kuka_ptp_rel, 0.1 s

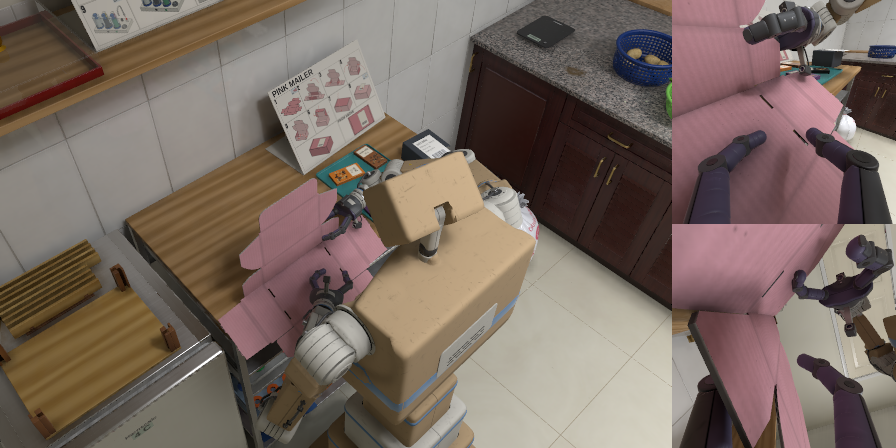R joints 63 37 -88 70 -18 55 -23, 437 -80 113, -6 99 -14, -95 -1 32, 31, tips 0 -25 146, 0 23 147. L joints 13 21 -65 103 7 -17 112, 361 -55 23, 59 -77 -26, -79 -61 3, 45, tips 0 34 146, 0 -28 146. Torso joints 522. Base. Camera -455 704 1484, 48 -46 -75, -69 -73 0

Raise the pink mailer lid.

R: PTP_REL {A1 1.20, A2 0.20, A3 -3.09, A4 0.82, A5 0.99, A6 0.03, A7 -5.93}
R: GRIP(14.3)
L: GRIP(67.7)
L: SET_index({index_x 0.0, index_y -1.5, index_z 0.2})
